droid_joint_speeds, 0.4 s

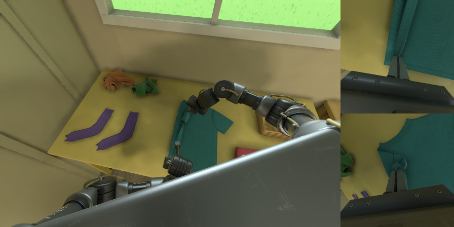R joints 34 41 -51 93 -56 -40 152, 538 -273 863, 38 17 -91, -63 -67 -39, 4. L joints 24 -7 -103 89 65 -99 9, 282 -91 827, 29 -1 -96, -48 -87 -14, 3. Torso joints 883. Base. Head -17 57. Camera 117 -20 1566, 52 -16 -84, -30 -96 0

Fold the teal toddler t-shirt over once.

[-0.24, 0.10, 0.01, -0.14, 0.50, 0.31, -0.22, 1.00, 0.00, 0.00, 0.00, 0.00, 0.00, 0.00, 0.00, 0.95, 0.000, 0.000, 0.000, 0.000, 0.00, 0.00]
